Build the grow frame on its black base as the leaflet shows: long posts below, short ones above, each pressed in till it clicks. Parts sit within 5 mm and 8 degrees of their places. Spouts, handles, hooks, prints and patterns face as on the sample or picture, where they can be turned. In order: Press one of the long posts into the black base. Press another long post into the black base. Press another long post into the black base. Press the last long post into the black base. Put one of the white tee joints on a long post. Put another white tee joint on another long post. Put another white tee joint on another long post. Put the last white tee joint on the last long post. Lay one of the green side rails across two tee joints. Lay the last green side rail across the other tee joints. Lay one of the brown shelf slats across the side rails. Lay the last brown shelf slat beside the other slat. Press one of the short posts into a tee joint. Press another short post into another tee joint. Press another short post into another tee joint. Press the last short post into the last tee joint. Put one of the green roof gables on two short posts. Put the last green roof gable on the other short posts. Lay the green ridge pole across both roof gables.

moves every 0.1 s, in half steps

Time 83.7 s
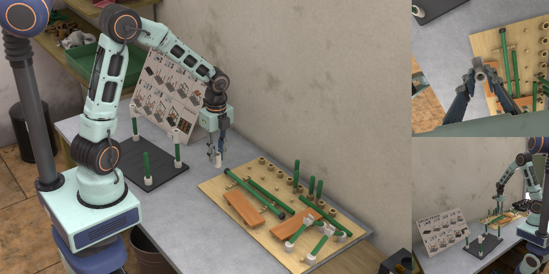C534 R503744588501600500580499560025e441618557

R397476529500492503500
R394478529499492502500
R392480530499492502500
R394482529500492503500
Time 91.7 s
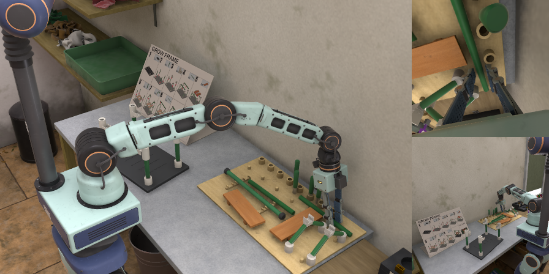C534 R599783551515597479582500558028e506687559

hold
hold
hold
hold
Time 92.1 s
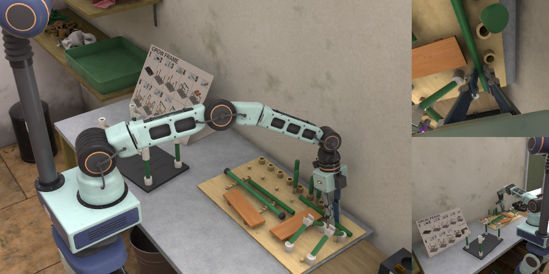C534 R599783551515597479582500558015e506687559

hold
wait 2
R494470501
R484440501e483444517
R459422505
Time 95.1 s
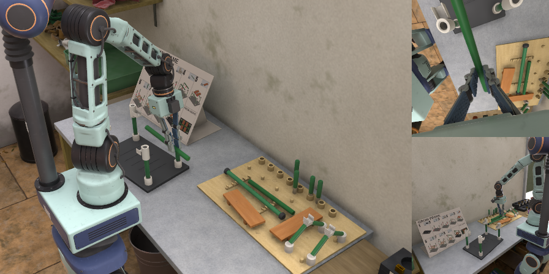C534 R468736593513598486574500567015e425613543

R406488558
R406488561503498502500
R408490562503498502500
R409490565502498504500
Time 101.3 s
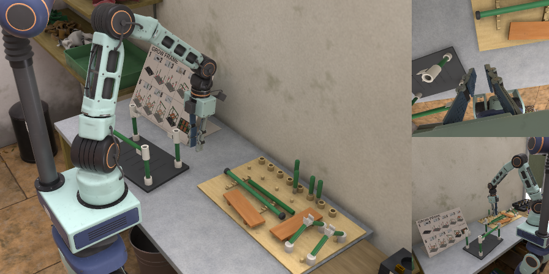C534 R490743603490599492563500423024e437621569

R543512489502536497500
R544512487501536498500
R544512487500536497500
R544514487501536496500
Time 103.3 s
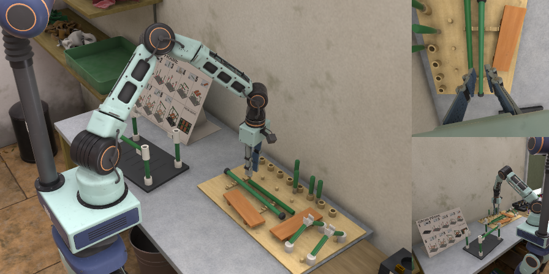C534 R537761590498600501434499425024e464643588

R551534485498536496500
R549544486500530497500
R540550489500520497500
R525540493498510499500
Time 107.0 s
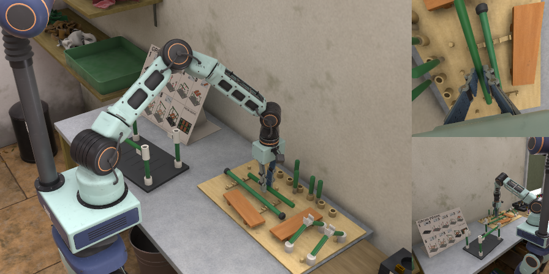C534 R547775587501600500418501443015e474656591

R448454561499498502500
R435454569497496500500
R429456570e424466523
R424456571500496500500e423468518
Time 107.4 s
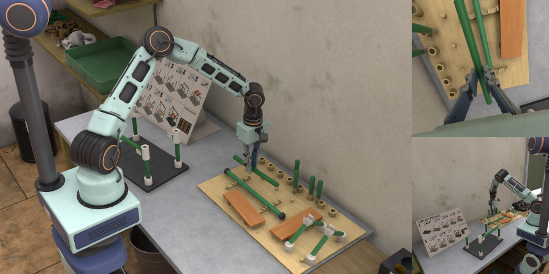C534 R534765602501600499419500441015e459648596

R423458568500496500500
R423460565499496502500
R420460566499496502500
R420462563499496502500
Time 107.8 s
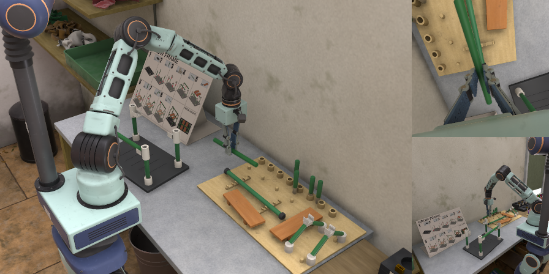C534 R517756616501600499421500438015e442641597

R418462562500494500500
R414464561
R413464558497496500500e434484496
R412464557497496500500e435486495
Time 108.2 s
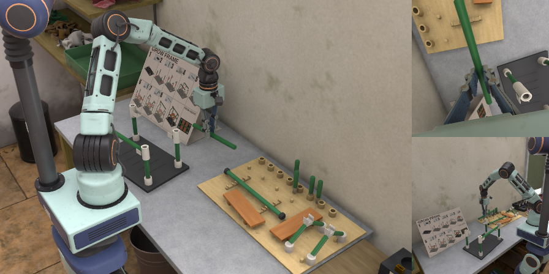C534 R498747630502600498423500436015e428636595

R410468556500496500500e439486488
R410470553500496500500
R409470550500494500500
R405470549
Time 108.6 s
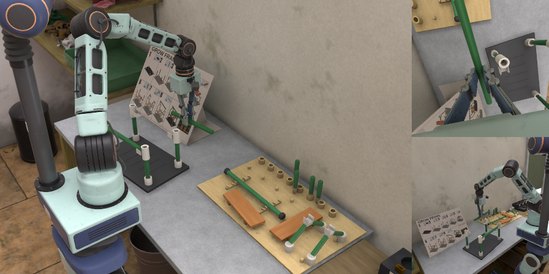C534 R478740641503600498426501433015e415633592

R404474547499496502500
R401480544497496500500
R401486541498496499500
R403494538500496500500
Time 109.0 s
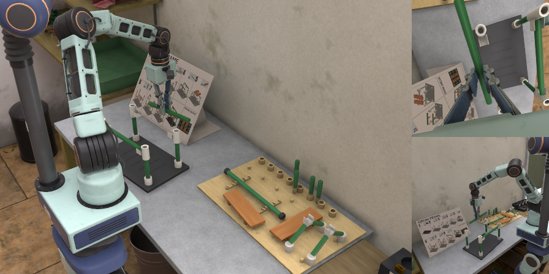C534 R456736651504600497428500431015e404632588

R423510528
R448524517e472514507
R475520507
hold
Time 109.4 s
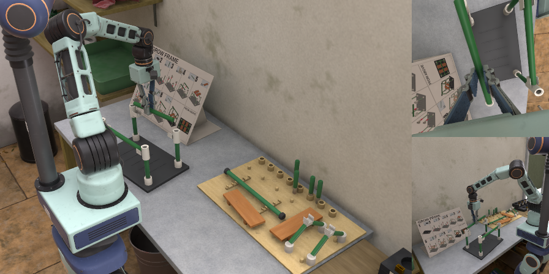C534 R443739655503600497428500430015e398634589

hold
hold
R500506503502498501500
R502512504
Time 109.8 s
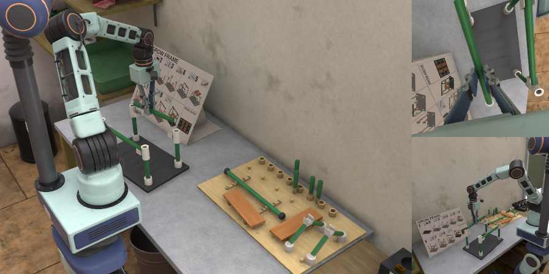C534 R444739655503600497429500430015e399634589

R503516502
R502518501
R498518503
R494518505
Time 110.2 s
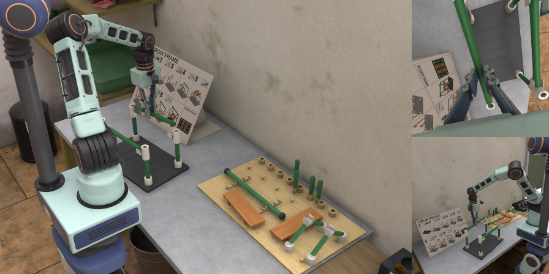C534 R444743656502600498429500430015e399635591

R496520505502500501500
R499522502503500502500
R500524500505500506500
R501524498509500509500
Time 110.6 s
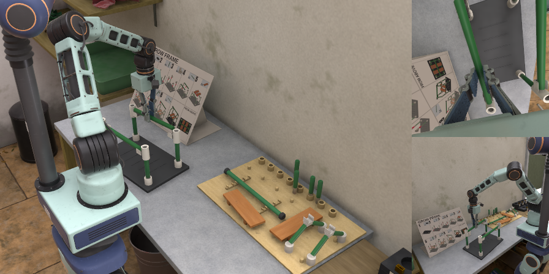C534 R443748656500600500429500430015e400636592

R501522498509500509500
R501518498508500506500
R501510498
R501504498
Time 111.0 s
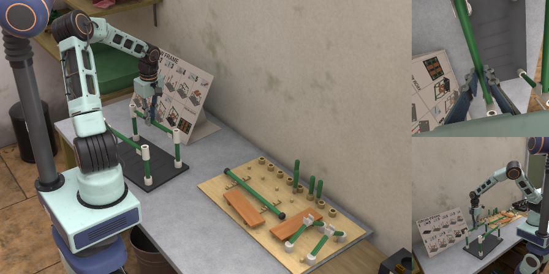C534 R444752656496600505429501430015e403635592

hold
hold
R500504500502500501515
hold
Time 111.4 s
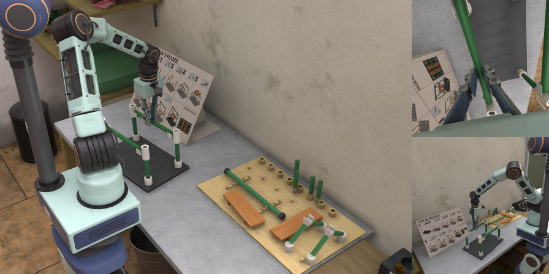C534 R444752656496600505429501430022e403635592

hold
hold
R501484498499500502500
R502456497
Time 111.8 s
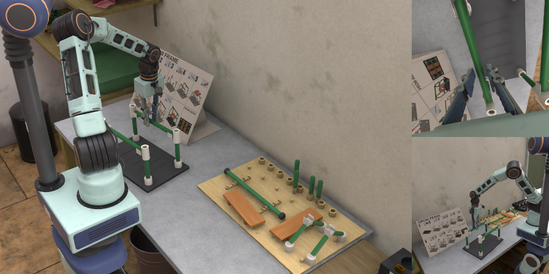C534 R444750656495600505429500430030e403635591

R513436485
R530434465500502500500
R549450447498504499500
R564470433498506499500e520474465
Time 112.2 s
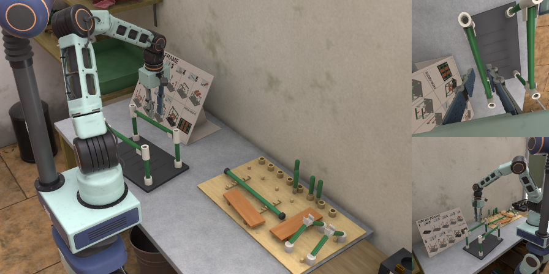C534 R452737647496600505427500431030e406628583

R573488424498506499540
R573502420498508499540
R572510421497508498540
R572516421497508498538
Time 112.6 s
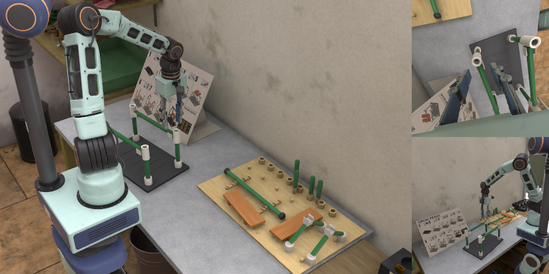C534 R468738630497600504424500435057e413623577

R573520424498508499500
R574524423498508499500
R573526424497506498500e532506514
R570528425497506498500e533510519
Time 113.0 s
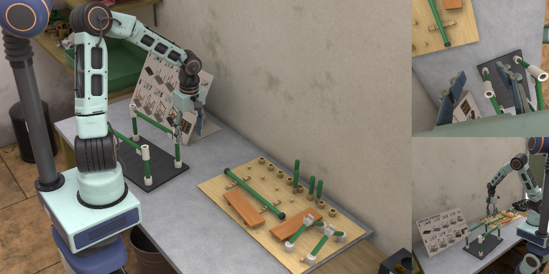C534 R484743613498600503420500440075e420623577

R569532426497508498500
R570534425498508499500
R569536426498508499500
R569538426497508498500
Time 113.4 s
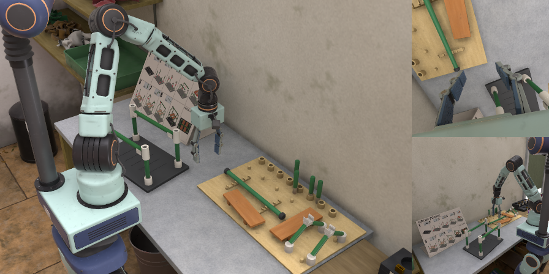C534 R500751596498600502417500445075e431626581

R566540429497508498500
R569542429498508499500
R569546429500508497500
R566550429498508496500
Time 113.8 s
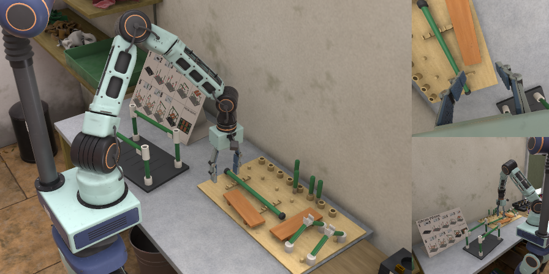C534 R515761581499600501413500450075e447632584

R562552432497506498500e573542511
R561556436498506499500e577546507
R550560448
R534558463500502497500
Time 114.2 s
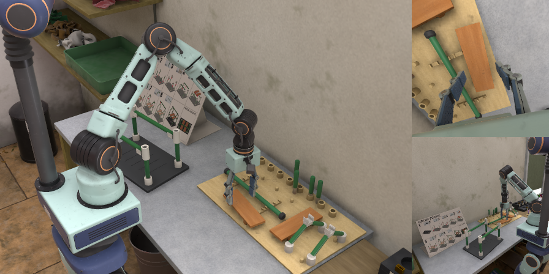C534 R527774568499600500412499453075e464642585

R519540481
R506516495
hold
R500500500
hold
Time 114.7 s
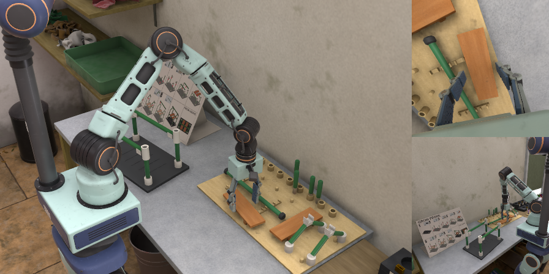C534 R528778566500600500412500453075e469645585

R500506500500502500500
R500518500
R501524498500502500500
R501522498
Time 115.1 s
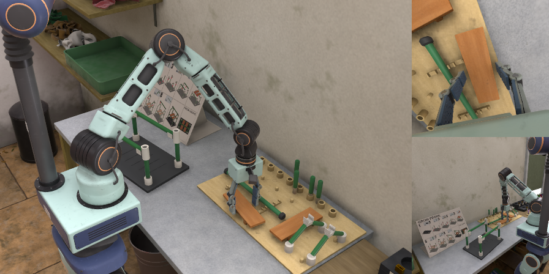C534 R528781566500600500411500454075e470647585

R500516500
hold
hold
R500498500500500500460
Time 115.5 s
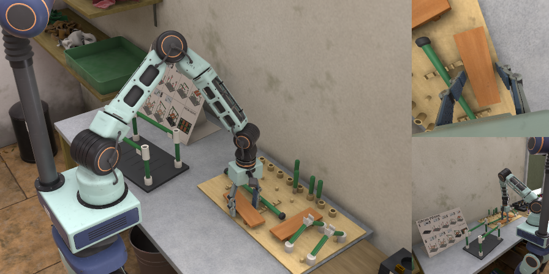C534 R528783566500600500411500454076e472648585

R500500500500500500460
R500500500500500500460
R500500500500500500460
R500500500500500500460
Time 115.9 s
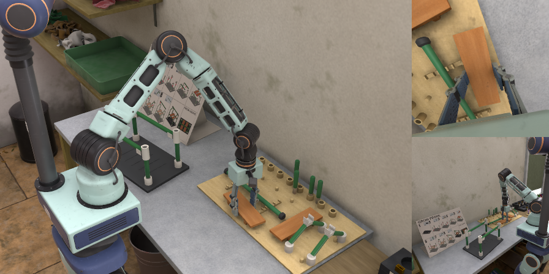C534 R528783566500600500411500454056e471648585

R500500500500500500490
R500500500500500500490
R500500500500500500490
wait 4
R498470503
R492440507500498500500
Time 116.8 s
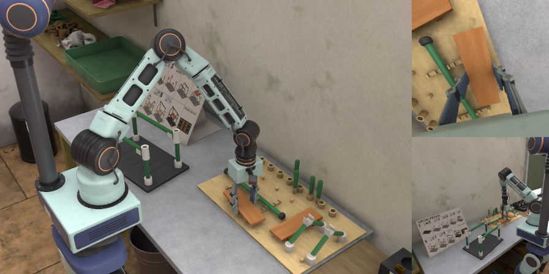C534 R528778567500600500411500454056e470646585

R474420518500490500500
R459420529500480500500
R451426541499472502500e421448492
R445436544499466502500e425456490
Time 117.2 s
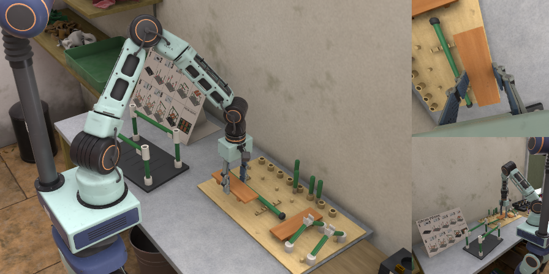C534 R519762574501600500420501440056e455634583

R444446546499464502500
R441452546499464502500
R439456547500464503500
R439460550500464503500
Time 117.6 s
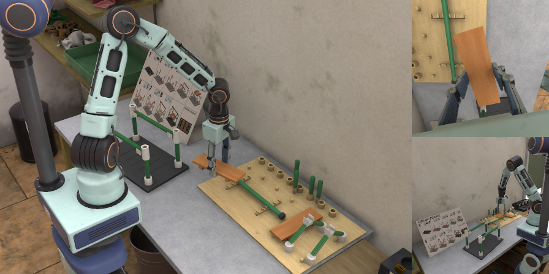C534 R506751584501600500439500421056e440625577

R438460551500464500500
R435464552500464500500
R436466550499464502500
R437468553500464503500
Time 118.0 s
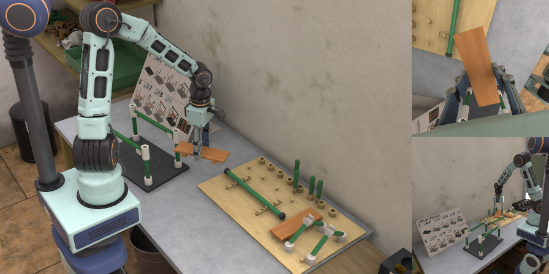C534 R492743595501600499464500407056e429619568

R437470553502464501500
R435472552502464501500
R433474555499464502500
R433476555499464502500
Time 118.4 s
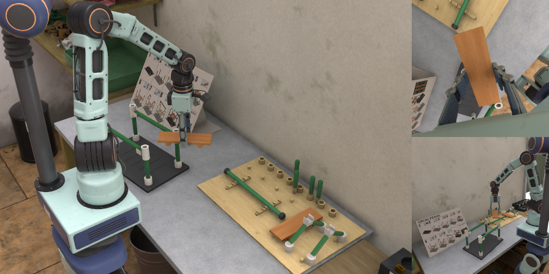C534 R477737607501600499490499400056e424616560

R433478555502464501500
R433478555502464501500
R433480555500464500500
R432484557500464500500e480502507
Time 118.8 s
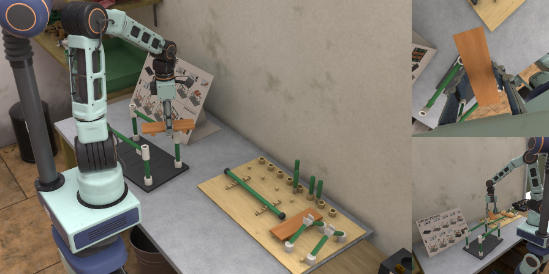C534 R462733619501600500518500402056e421615557

R432486557502464501500
R432490557500464503500
R432494557502464501500
R430498558500464500500
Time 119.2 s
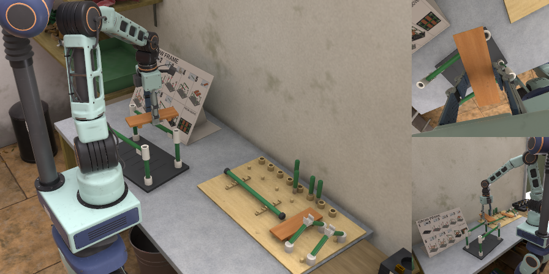C534 R447731631501600500544500410056e417616561

R429502557500464500500
R432510557502464501500
R432526557502466501500
R437540553502472501500e485522548
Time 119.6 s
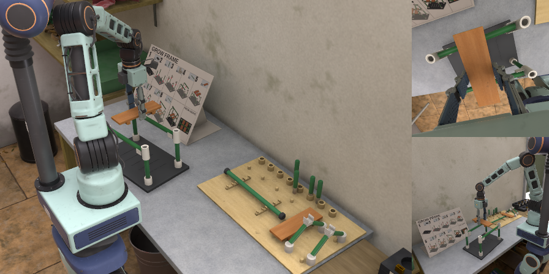C534 R432735644501600500566499425056e412619569

R455552539502482501500
R479550519502492501500
R492532507
hold
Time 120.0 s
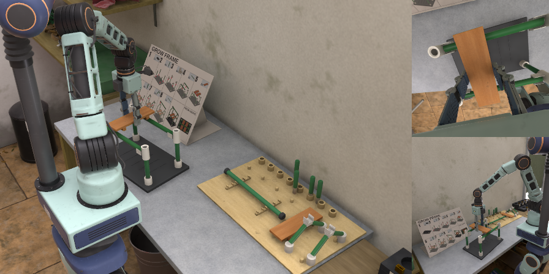C534 R427744648500600500570500429056e410623577

hold
hold
R497510500
R494520501500502500500
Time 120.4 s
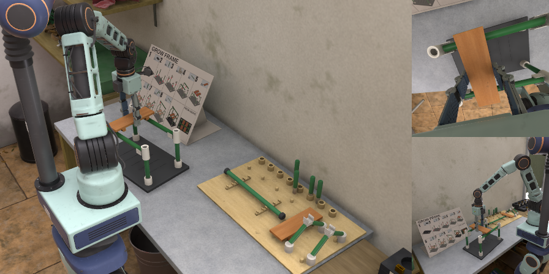C534 R427745648500600500570500429056e410623577

R494522501
R497520500
R500516500
R500512500
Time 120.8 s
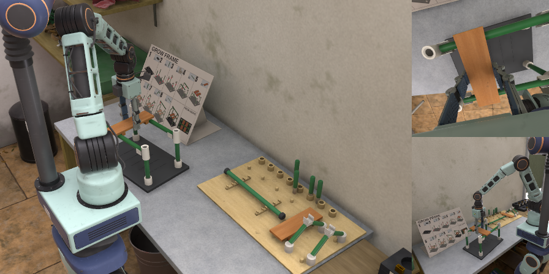C534 R426749648500600500570500428056e409625579

R500506500
hold
hold
R501506498500500500515
hold
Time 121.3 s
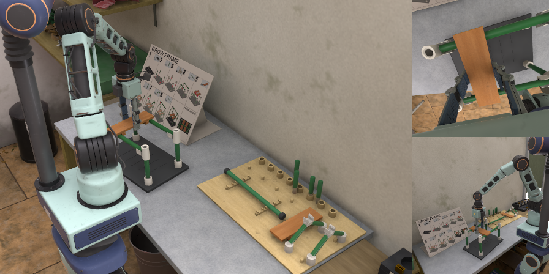C534 R426749648500600500570500428058e409625580

hold
hold
R500484500
R503456500
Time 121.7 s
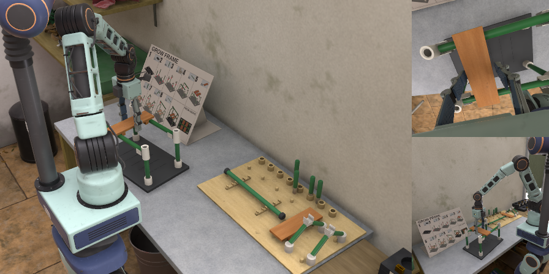C534 R426748648500600500570500428071e409625579

R520440490
R546440471
R572456456500502500500
R588474448
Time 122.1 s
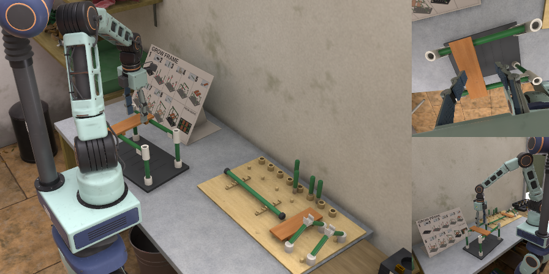C534 R435736642500600501569501428071e414620570

R593492444498502499492
R596500443498502499500
R594506445498502499500
R594510442500504500500e520500497
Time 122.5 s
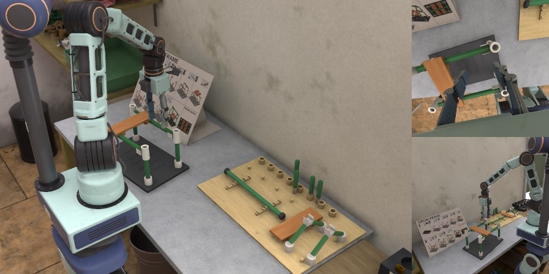C534 R456736630500600501568500427063e421617564

R593514444500504500500e519502501
R593516444
R596518443498502499500
R596520443498504499500
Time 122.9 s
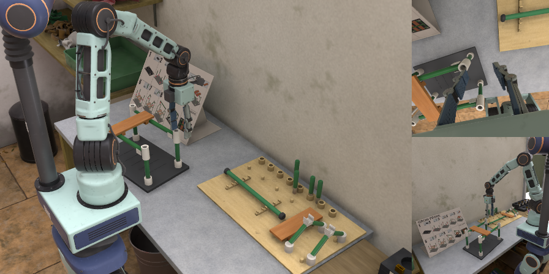C534 R477739618500600501567501425063e427618566

R593522444
R594522445500502497500
R594522445498504499500
R593524444
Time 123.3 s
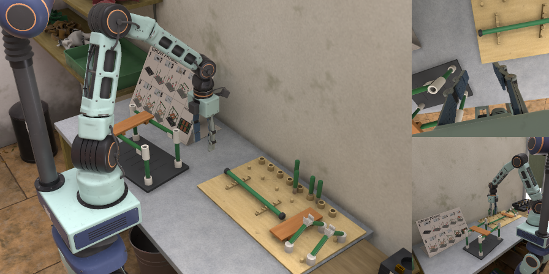C534 R498744606500600500565500424063e436621571

R594526445501502498500
R592526445501504498500
R592526445e561532522
R593528444498502499500
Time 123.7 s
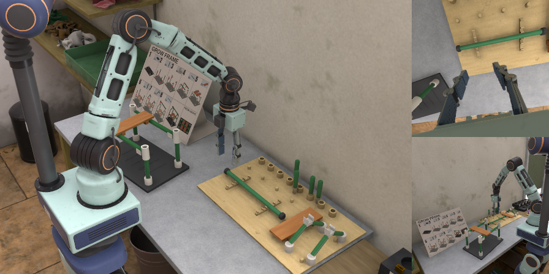C534 R518750593499600501563501422063e450627575

R592528445500502497500
R593530444500504497500
R592530445
R592530445501504498500
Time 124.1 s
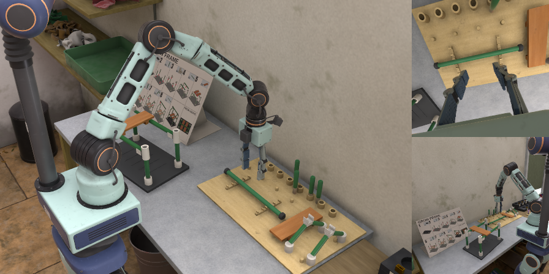C534 R538756581500600500561500421063e466637576

R592530445
R592532445500502497500
R592534448498502499500e569562486
R590534447498504499500e570568482
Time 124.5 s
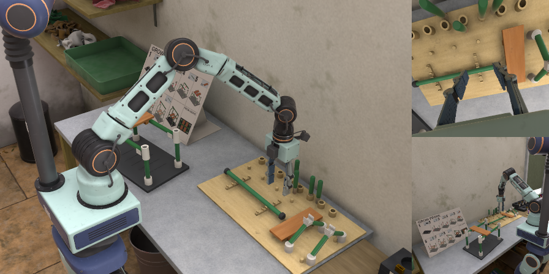C534 R558763570499600500560500420063e483649572

R592536445e568570471
R592536445e567576462
R581536453501502498500
R564534463
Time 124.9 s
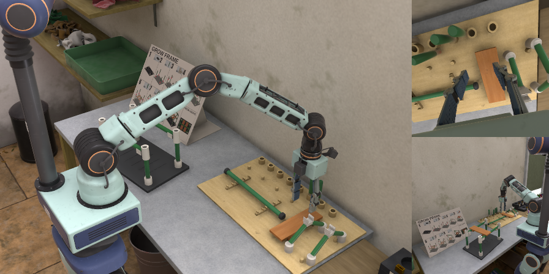C534 R578772558499600500558501419063e498666565

R541524478
R517510490
hold
R500498500500500497500
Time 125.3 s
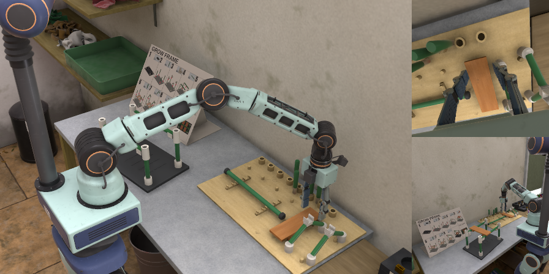C534 R583775555499600500558501419063e502672561

hold
hold
R502506511
R506510519
